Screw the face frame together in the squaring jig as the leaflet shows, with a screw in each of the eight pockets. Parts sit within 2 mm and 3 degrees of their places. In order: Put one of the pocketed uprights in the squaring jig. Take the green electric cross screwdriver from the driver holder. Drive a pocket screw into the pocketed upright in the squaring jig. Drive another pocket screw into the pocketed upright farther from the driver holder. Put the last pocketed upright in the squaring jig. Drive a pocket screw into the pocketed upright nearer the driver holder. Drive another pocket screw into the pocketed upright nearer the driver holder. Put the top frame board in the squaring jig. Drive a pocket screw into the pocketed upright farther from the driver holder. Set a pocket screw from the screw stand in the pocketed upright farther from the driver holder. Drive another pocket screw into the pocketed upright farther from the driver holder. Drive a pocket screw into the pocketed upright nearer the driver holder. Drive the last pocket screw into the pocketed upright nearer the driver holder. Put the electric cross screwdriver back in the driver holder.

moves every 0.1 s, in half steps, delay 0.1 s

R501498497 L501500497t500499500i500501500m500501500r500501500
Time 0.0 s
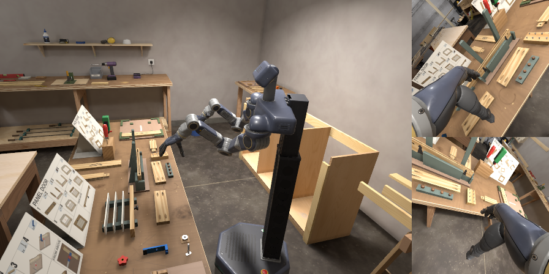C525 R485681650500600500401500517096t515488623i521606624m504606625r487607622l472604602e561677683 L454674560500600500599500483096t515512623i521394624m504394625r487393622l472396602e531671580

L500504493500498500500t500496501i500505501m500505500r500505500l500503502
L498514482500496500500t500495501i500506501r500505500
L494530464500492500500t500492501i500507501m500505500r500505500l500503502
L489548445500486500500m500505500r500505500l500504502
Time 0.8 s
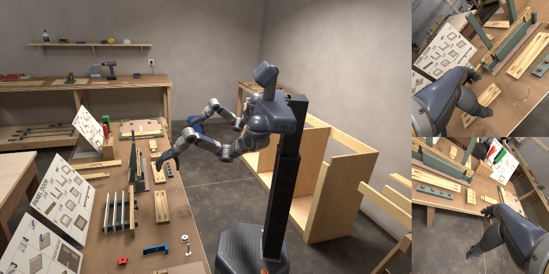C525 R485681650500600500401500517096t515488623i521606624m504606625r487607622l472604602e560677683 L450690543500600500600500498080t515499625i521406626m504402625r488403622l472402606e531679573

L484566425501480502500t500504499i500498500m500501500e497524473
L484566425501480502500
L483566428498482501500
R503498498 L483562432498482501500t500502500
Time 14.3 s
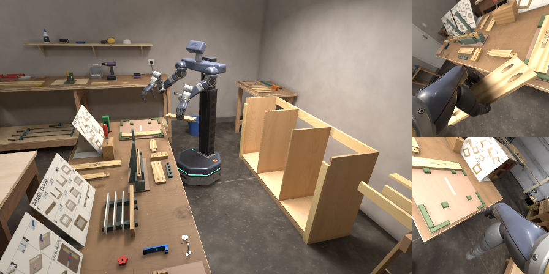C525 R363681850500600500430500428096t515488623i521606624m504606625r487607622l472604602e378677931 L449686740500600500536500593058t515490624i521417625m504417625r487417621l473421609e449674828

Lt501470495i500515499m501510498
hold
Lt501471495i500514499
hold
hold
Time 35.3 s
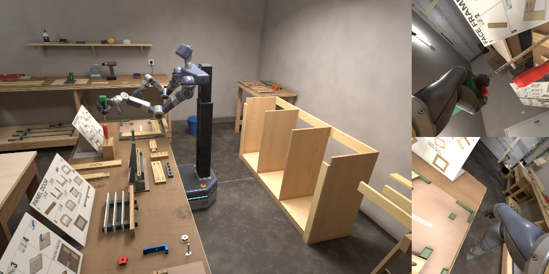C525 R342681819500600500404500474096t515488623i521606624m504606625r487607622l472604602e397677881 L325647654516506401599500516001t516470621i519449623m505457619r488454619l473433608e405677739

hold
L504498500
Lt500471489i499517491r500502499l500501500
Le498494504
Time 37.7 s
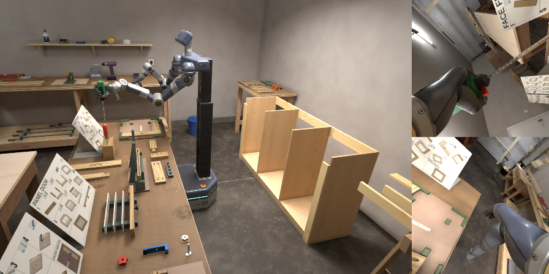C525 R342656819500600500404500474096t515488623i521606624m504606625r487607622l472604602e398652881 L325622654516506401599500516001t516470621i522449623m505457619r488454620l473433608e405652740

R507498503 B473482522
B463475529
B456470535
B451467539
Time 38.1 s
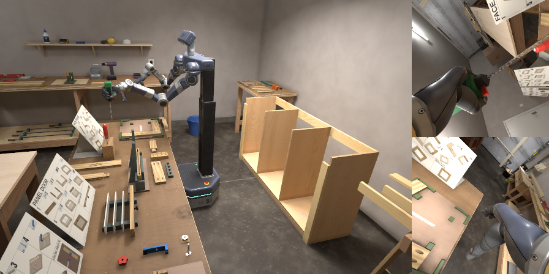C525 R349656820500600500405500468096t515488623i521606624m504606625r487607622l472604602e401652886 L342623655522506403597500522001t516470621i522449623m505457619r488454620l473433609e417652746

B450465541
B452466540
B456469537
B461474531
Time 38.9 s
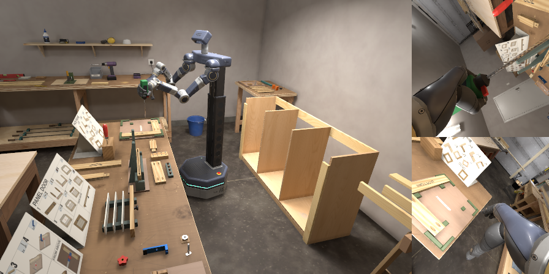C525 R372656832500600500414500450096t515488623i521606624m504606625r487607622l472604602e408652905 L398621669541505409591501541001t516470621i522449623m505457619r488454619l473433609e452652770

hold
Li498514494r501502499
hold
hold
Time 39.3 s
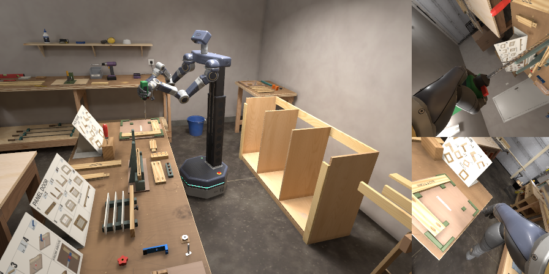C525 R371657830501600500414501449096t515488623i521606624m504606625r487607622l472604602e408652905 L397623667541506409591500541002t516470621i521449623m505457619r488454619l473433609e452652770

Lt499473491i499516493
hold
hold
Lt499471490i496512495l500502500
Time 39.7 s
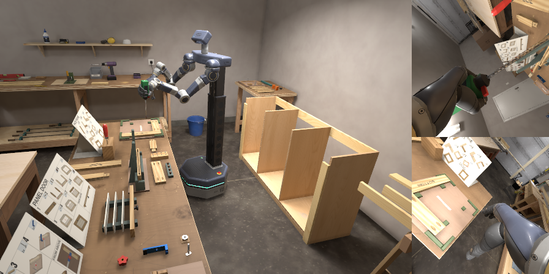C525 R371656832500600500414500450096t515488623i521606624m504606625r487607622l472604602e409652905 L398622668541506409591500541002t516470622i524449623m505457619r489455619l474433609e452652771

L504498500
L510506496501502502500
L514518489500506500500t499473490i499517492
L521538473500514500500
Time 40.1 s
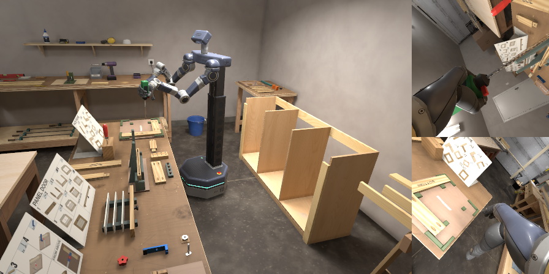C525 R371656831500600500414500449096t515488623i521606624m504606625r487607622l472604602e409652905 L398623668540506409591500540002t516470622i520448624m505457619r489455619l473434609e453652771

L528560461502520499500
L534574453502522499500
L535576450500524500500i502515494l501502499
L536578452501526502500
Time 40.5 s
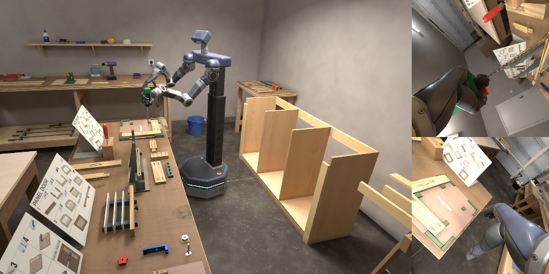C525 R371656831500600500414500449096t515488623i521606624m504606625r487607622l472604602e409652905 L402635660528505404596499528001t515470622i518449623m505457619r489455619l473434609e460660769

L536576452500526500500
L534574453500526500500
L532572454500526500500
L528568461502522499500
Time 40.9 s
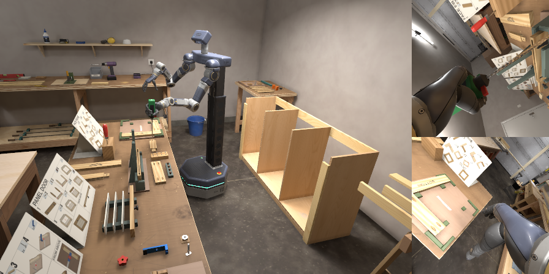C525 R371656831500600500414500449096t515488623i521606624m504606625r487607622l472604602e409652905 L409652649509505401600499509002t515469621i517448623m505457619r489455619l473435608e475668761

L523562469503518501500
L517548482t501473491i502517493r499500500l500501500
L512534493502504499500
L501520502i500519491
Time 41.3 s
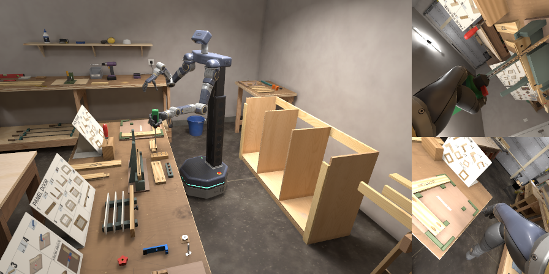C525 R372656831500600500414500449096t515488623i521606624m504606625r487607622l472604602e409652905 L413666641497505400600500497002t515470622i519448624m505457619r488455619l473435608e491671750

L501516502502502499500i498515493l501502500
L501516502
L503516501i498513494r501501500
L501512502
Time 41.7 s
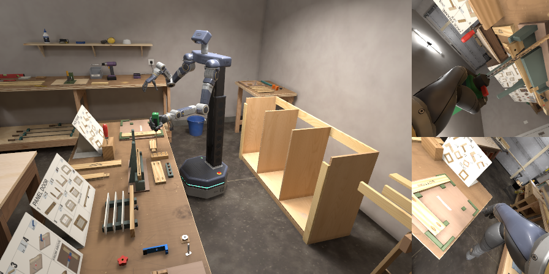C525 R371656831500600500414500449096t515488623i521606624m504606625r487607622l472604602e409652905 L413671641496505400600499496002t516470622i523449623m505457619r488454619l472435608e493671749

L501504502t499472490i496511495
L501500502t498472490i495508497r500502499
Li496511496
Lt498474491i498516493l501502500
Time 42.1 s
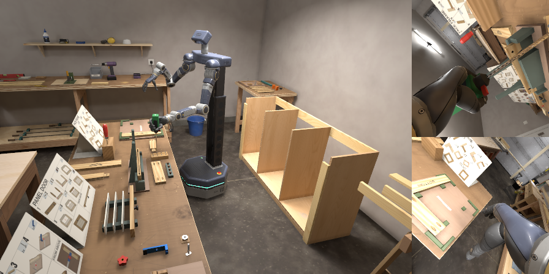C525 R371656831500600500414500449096t515488623i521606624m504606625r487607622l472604602e409652905 L413673641496506400600499496001t517469622i521448623m505457619r488454620l473435608e493671749

Lt498475491i499518491
Lt498474491i497515494
Li496511496
L502496503i497513495r501502499
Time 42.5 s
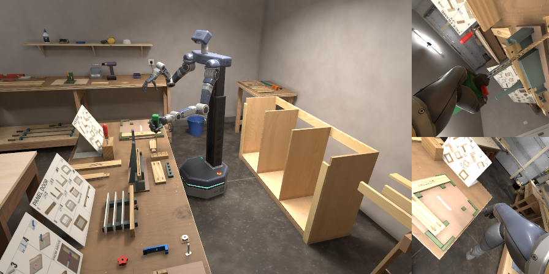C525 R371656831500600500414500449096t515488623i521606624m504606625r487607622l472604602e409652905 L413673641496506400600499496001t516469622i522449623m505457619r488454620l473435608e493671749

L500494504
Li499518492
L501496502i501521490
hold
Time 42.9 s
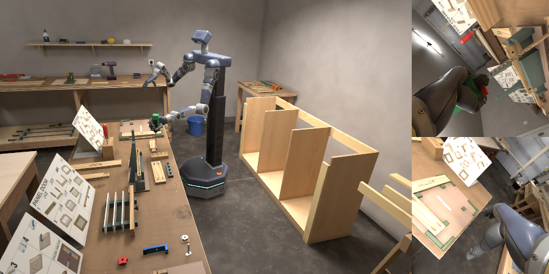C525 R371656831500600500414500449096t515488623i521606624m504606625r487607622l472604602e409652905 L413673642496506400600499496001t515469622i518447624m505457619r489455619l473436608e492671749

Lt500474491i500518492
L504498502500500500500i499515494
L505502504499500498500
L506504506498500497500i499517492
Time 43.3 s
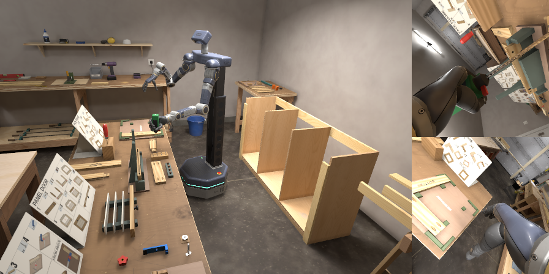C525 R371656831500600500414500449096t515488623i521606624m504606625r487607622l472604602e409652905 L413673642496506400600499496001t516469622i520448624m505457619r489455619l473436608e493671749

L506504506498500497500i500519491
L503502505i499517492
L501502502i498514494
L499502498500500500500
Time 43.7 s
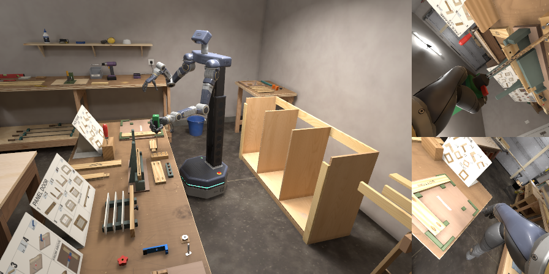C525 R371656831500600500414500449096t515488623i521606624m504606625r487607622l472604602e409652905 L414674642496504400600497496001t516469622i521449623m505457619r489455619l473436608e493672750

L500502496
L500502496i497512495
L501502497
L501500502
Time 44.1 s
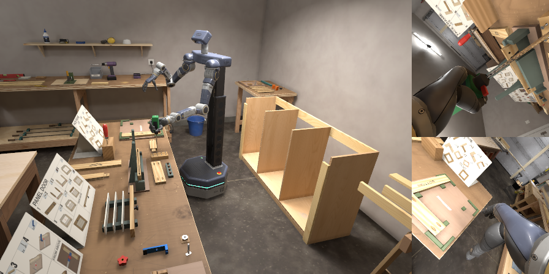C525 R371656831500600500414500449096t515488623i521606624m504606625r487607622l472604602e409652905 L413676641496503400600496496001t517469622i523448624m505457619r489455619l473436608e492671750

L501500502i497514494
L501502502
hold
L503496501i499517492
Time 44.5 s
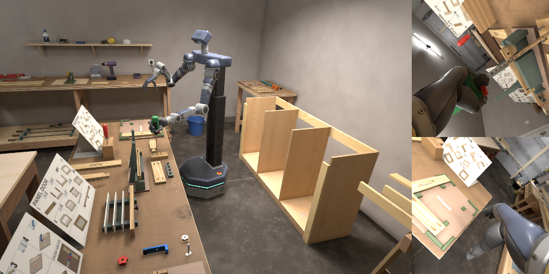C525 R371656831500600500414500449096t515488623i521606624m504606625r487607622l472604602e409652905 L413677641496504400600496496001t516469622i520448624m505457619r489455619l473436608e492671750

L503490501
L503482501i499516493
L502472503i497512496
L502466503i498513495
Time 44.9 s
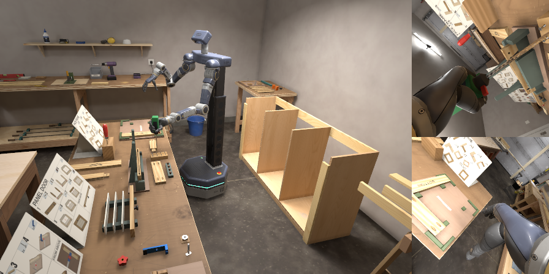C525 R371656831500600500414500449096t515488623i521606624m504606625r487607622l472604602e409652905 L413675641496503400600496496001t516469622i522449623m505457619r489455619l473436608e492671749

L504462502i500519491r500501499
L503460501
L501462502
L502468503i499516493
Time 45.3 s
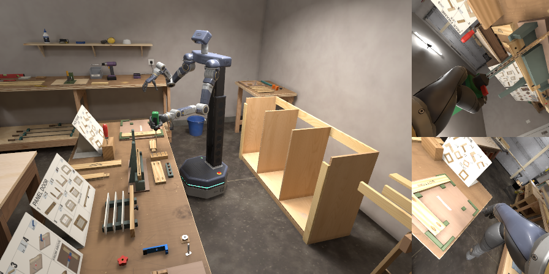C525 R371656831500600500414500449096t515488623i521606624m504606625r487607622l472604602e409652905 L413668641496503400600496496001t516468622i520448623m505457619r488455619l473436608e492671749

L502476503
L503484501i498514494r499500500
Li497512496
Li498515494
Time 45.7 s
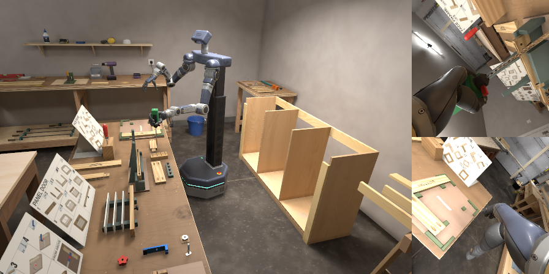C525 R371656831500600500414500449096t515488623i521606624m504606625r487607622l472604602e409652905 L413663641496503400600496496001t516468622i522448623m505457619r488454619l473436608e492670748

Lt499475491i500519491r501501500l501501500
Li497518492
L502498503
L502504503
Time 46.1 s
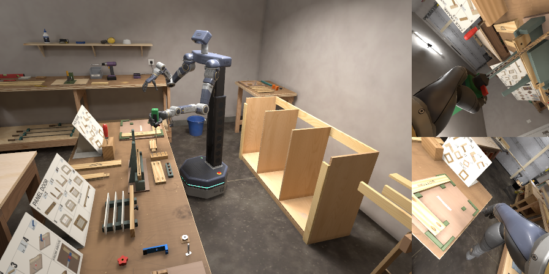C525 R371656831500600500414500449096t515488623i521606624m504606625r487607622l472604602e409652905 L413663641496503400600496496001t516468622i522448624m505457619r488454619l472436608e492670748

L502510503i496513494r500502499
L504522502
L504528502
L503532505i499516493r501503499
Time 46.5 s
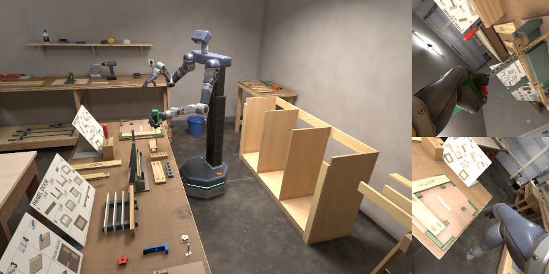C525 R371656831500600500414500449096t515488623i521606624m504606625r487607622l472604602e409652905 L413666641496503400600496496001t516468621i521448623m505457619r488454619l473436608e493671748

L503528505
L502518503i500518492
L501508502
hold
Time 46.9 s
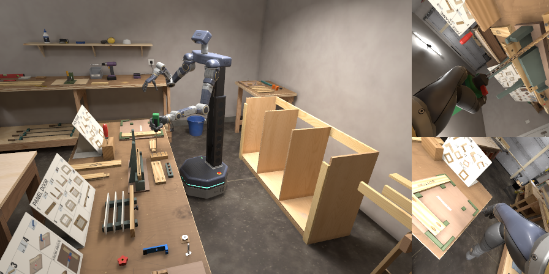C525 R371656831500600500414500449096t515488623i521606624m504606625r487607622l472604602e409652905 L414673642496503400600496496000t515468621i519448623m505457619r489455619l472436608e493671750

Li499515493r500502498
hold
hold
L501502502499500498500
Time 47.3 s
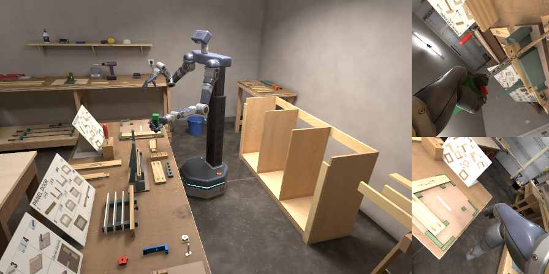C525 R371656831500600500414500449096t515488623i521606624m504606625r487607622l472604602e409652905 L413673642496503400600496496000t515468621i518449623m505457619r489456618l473436608e493671750

L500506500
L499506498
L501502497
L499502498i502516493l501502500
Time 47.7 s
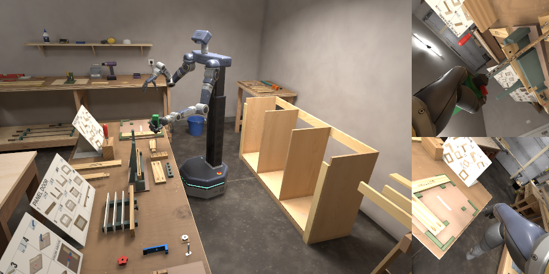C525 R371656831500600500414500449096t515488623i521606624m504606625r487607622l472604602e409652905 L413675642496503400600496496000t515468621i517449623m505457619r489456618l472436608e492671750

L498502497
L499502498t501476491i501518492
L500502500i499515494r500501500
L501502502
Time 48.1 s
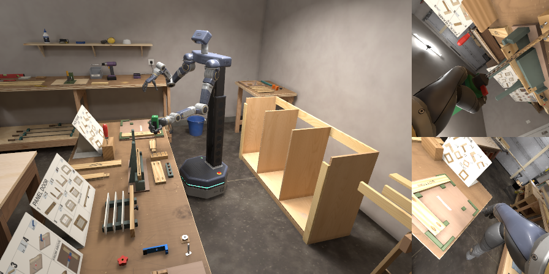C525 R371656831500600500414500449096t515488623i521606624m504606625r487607622l472604602e409652905 L412676641496503400600496496000t516468621i521449623m505457619r489456618l473437608e491671749

L502504503
hold
hold
L503496501t499476492i497515494r501503499
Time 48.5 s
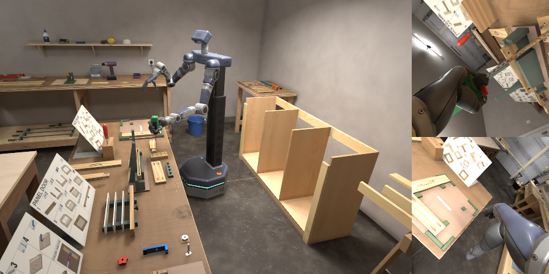C525 R371656831500600500414500449096t515488623i521606624m504606625r487607622l472604602e409652905 L412676641496503400600496496000t517468621i523448624m505457619r488456619l473437608e491671749

L503490501
L501478502i498516493
L501466502i499519491r500503498
L503458501i500520490
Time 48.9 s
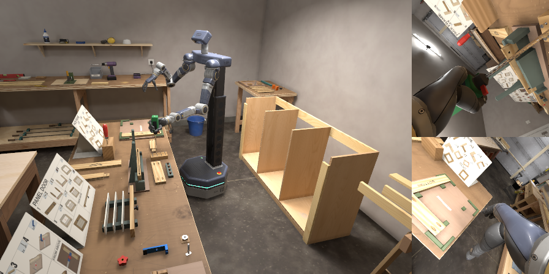C525 R371656831500600500414500449096t515488623i521606624m504606625r487607622l472604602e409652905 L412675641496503400600495496001t516468621i519447624m505457619r489456619l473437608e491671749

L503456501
L503460501i499516493l501502500
L501464502t500475491i498513495
L501474502i498512495
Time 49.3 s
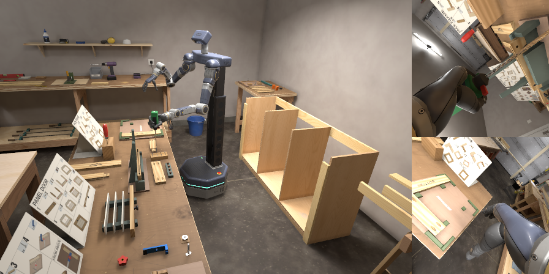C525 R371656831500600500414500449096t515488623i521606624m504606625r487607622l472604602e409652905 L412667641496503400600496496000t516468621i522449623m505457619r488457618l473437608e492670748

L502482503i499516493
L504490502i500519491
hold
hold
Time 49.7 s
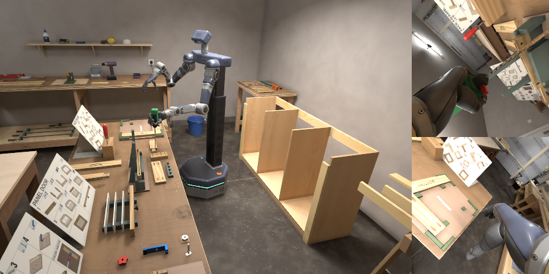C525 R371656831500600500414500449096t515488623i521606624m504606625r487607622l472604602e409652905 L412663641496503400600496496000t516467621i519448623m505457619r488457618l473438608e492670747

Li499516493l501502499
L500496504
L495496515499502498500
L489498531497506495500i498515494l501501500
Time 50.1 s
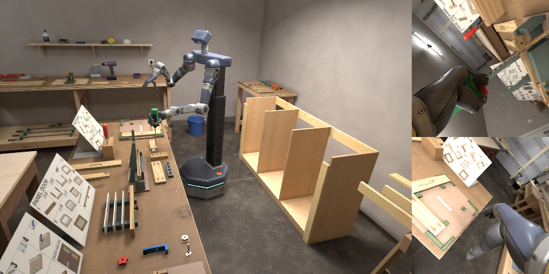C525 R371656831500600500414500449096t515488623i521606624m504606625r487607622l472604602e409652905 L412663641496503400600496496000t517467621i522449623m505457619r488457618l473439608e492670747

L479498556492510491500
L470500580489514486500
L464500593488516484500t499476492i499518492
L465502598486516485500e504520545
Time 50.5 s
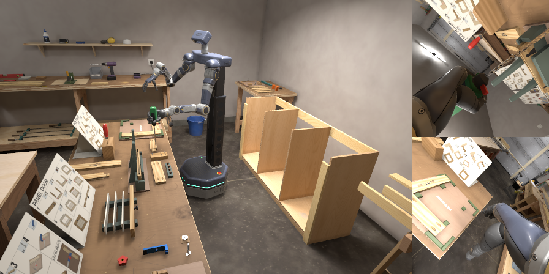C525 R371656831500600500414500449096t515488623i521606624m504606625r487607622l472604602e409652905 L407663652489497401599488489000t517467621i521447624m505457619r488457618l473439608e494673752

L464504601485516484500i499519491
L464506601485516484500i500520490
L466506600485516484500t499476491i499519491
L469510600488516484500i498514494r501503499l502501500
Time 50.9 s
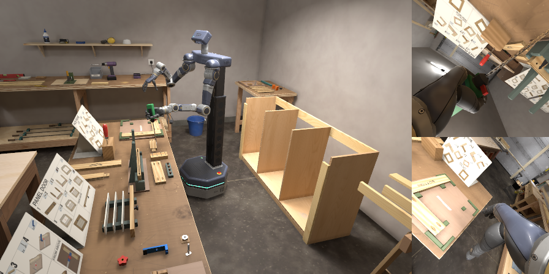C525 R371656831500600500414500449096t515488623i521606624m504606625r487607622l472604602e408652905 L398664674475488404594474479000t516468621i521449623m505457619r488457618l473439608e496677762

L469510600488518484500
L470512599486518485500t499477492i499516493r501503498
L471514601486516485500
L474516601487516482500i500519491l501501500
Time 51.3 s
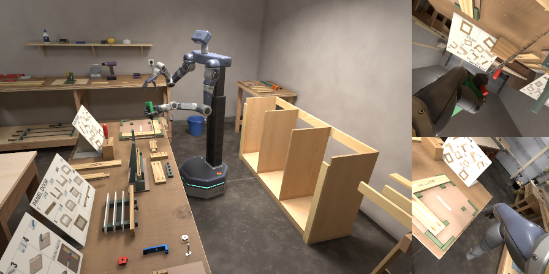C525 R371656831500600500414500449096t515488623i521606624m504606625r487607622l472604602e408652905 L390667696461482410587460471000t516467621i519448623m505457619r489457618l473439608e500679769

L476518600487516482500i498516493r500502499l500501500
L476518600486516485500
L477520602486518485500
L478520601488518484500
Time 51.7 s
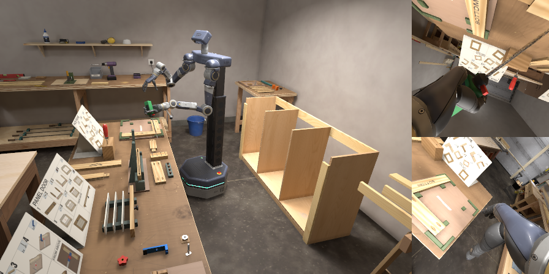C525 R371656831500600500414500449096t515488623i521606624m504606625r487607622l472604602e408652905 L383671719448477417577446466000t516467621i521448623m505457619r489457617l473439608e502680774

L482522599488516484500
L483524601487516482500
L484526602487518482500
L486526601486518485500
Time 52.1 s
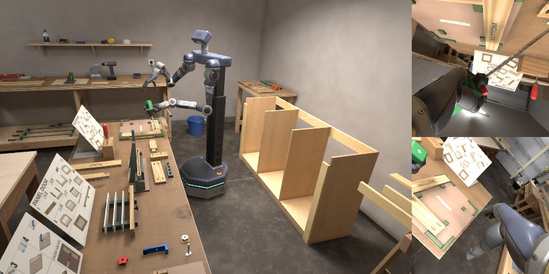C525 R371656831500600500414500449096t515488623i521606624m504606625r487607622l472604602e408652905 L378676741435476428565434464000t516467621i521448623m505457619r489457617l473439608e503681775

L489528599486516485500
L491528598487516482500
L491528598487518482500
L492530597487518482500
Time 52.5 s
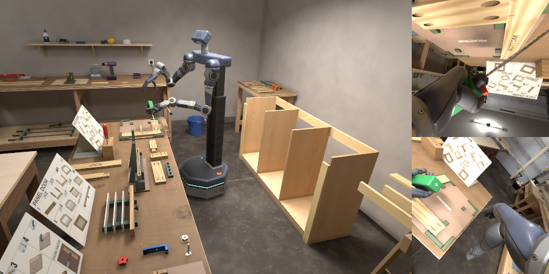C525 R371656831500600500414500449096t515488623i521606624m504606625r487607622l472604602e408652905 L374682764424477439552422464000t516467621i521448623m505457619r489457617l473439608e501680776

L494530596487518482500
L496530595487518482500
L500532594488516484500
L502532593488516484500
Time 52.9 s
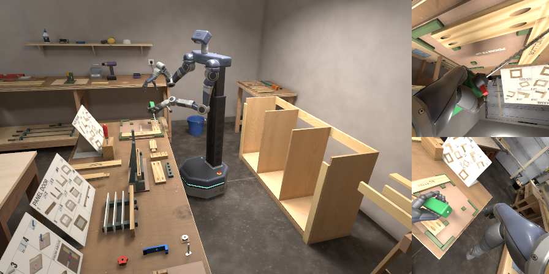C525 R371656832500600500414500449096t515488623i521606624m504606625r487607622l472604602e408652905 L372690786414482453536413468000t516467621i521448623m505457619r489457617l473439608e495679776

L502532586488516484500
L502532574489516486500
L504530552493512488500
L506526525496506493500
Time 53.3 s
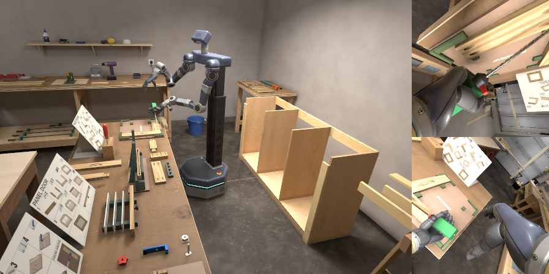C525 R371656832500600500414500449096t515488623i521606624m504606625r487607622l472604602e408652905 L372698805407487465523406474000t516467621i521448623m505457619r489457617l473439608e488677777

L505518508
L503510501
L503504498i499517492r501503498l501502499
L503498498501500497500
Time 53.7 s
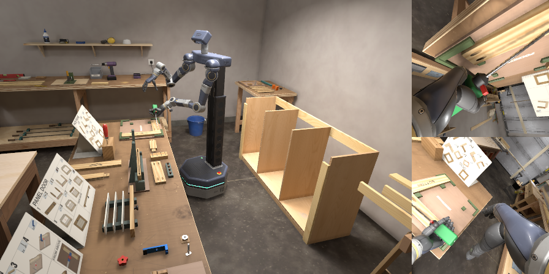C525 R371656831500600500414500449096t515488623i521606624m504606625r487607622l472604602e408652905 L372702809406489468520405475000t516467621i521448623m505457619r489457617l473439608e486677778

hold
Li500518492r500502499l501500500
hold
hold
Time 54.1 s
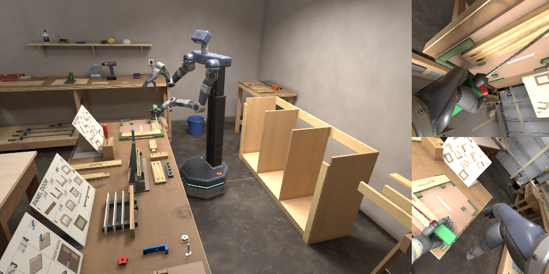C525 R371656832500600500414500449096t515488623i521606624m504606625r487607622l472604602e408652905 L372703809406490468519405475000t516467621i520449623m505457619r489458617l473440608e486677778

L503498498i499516493
Li498515494
L503498498i499518492l501500500
hold
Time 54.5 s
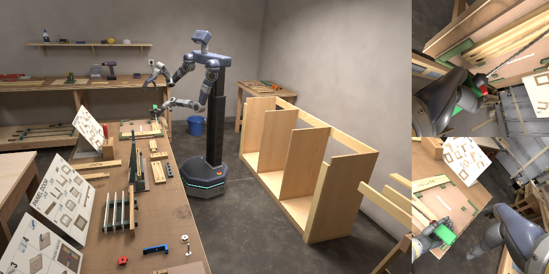C525 R371656832500600500414500449096t515488623i521606624m504606625r487607622l472604602e408652905 L372703809406490468519405475000t516467621i520448624m505457619r489458617l473439608e487677778

Li497515494
hold
L502500499i498519491
L503502498i500522489r501502499
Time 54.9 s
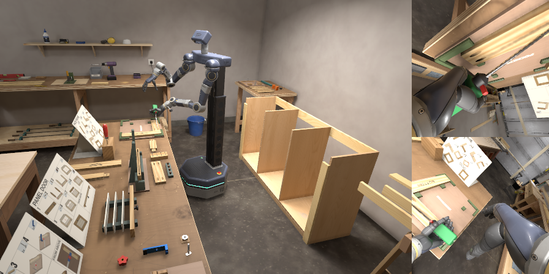C525 R371656832500600500414500449096t515488623i521606624m504606625r487607622l472604602e408652905 L372703808406490468519405475000t516467621i519447624m505457619r488458617l473438608e487677778

L505506497501502502500
L505510497i498514495
L506510494i498511496l500501500
L505508492502500499500i498516493
